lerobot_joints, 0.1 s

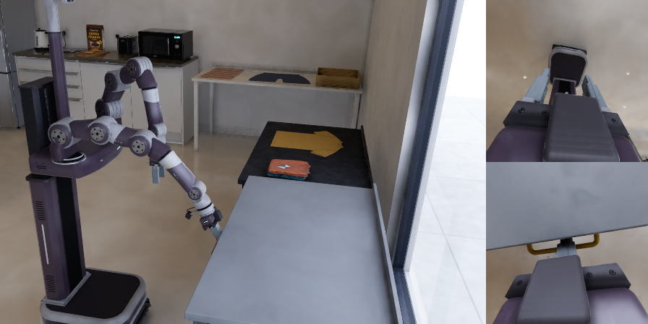R joints 0 81 10 46 0 17 0, 684 -193 767, 44 0 -90, -1 -100 0, 0. L joints -25 27 23 117 1 12 24, 342 54 890, 0 0 -100, 0 -100 0, 66. Torso joints 731. Base. Camera 1016 -1732 1723, -15 92 -37, 98 18 4
{"right_j1.pos": 0.3, "right_j2.pos": 81.0, "right_j3.pos": 9.7, "right_j4.pos": 46.3, "right_j5.pos": -0.2, "right_j6.pos": 16.6, "right_j7.pos": 0.3, "right_grip.pos": 0, "left_j1.pos": -25.3, "left_j2.pos": 27.3, "left_j3.pos": 23.0, "left_j4.pos": 117.0, "left_j5.pos": 0.8, "left_j6.pos": 12.5, "left_j7.pos": 24.3, "left_grip.pos": 70, "t1.pos": 731.4, "forward.pos": 0.0, "left.pos": 0.0, "turn_left.pos": 0.0}

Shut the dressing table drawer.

{"right_j1.pos": 0.2, "right_j2.pos": 78.3, "right_j3.pos": 11.4, "right_j4.pos": 48.9, "right_j5.pos": 0.3, "right_j6.pos": 13.7, "right_j7.pos": -0.3, "right_grip.pos": 1, "left_j1.pos": -25.3, "left_j2.pos": 27.3, "left_j3.pos": 23.0, "left_j4.pos": 117.0, "left_j5.pos": 0.8, "left_j6.pos": 12.4, "left_j7.pos": 24.3, "left_grip.pos": 70, "t1.pos": 731.5, "forward.pos": -0.1, "left.pos": -0.1, "turn_left.pos": 0.0}
